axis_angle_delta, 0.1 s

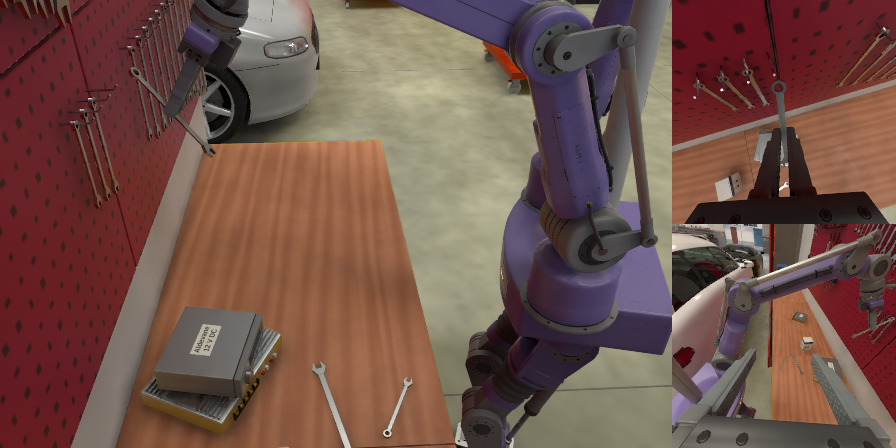R 292 -17 625, -18 88 -44, 98 20 1, 80. L 600 360 501, 52 5 -85, 10 -99 0, 8. Camera 183 1024 833, 21 -78 -58, -97 -26 0

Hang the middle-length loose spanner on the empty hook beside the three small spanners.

right position: 0.0 0.0 0.0
left position: 0.7 0.2 -0.4; gripper: 0.0
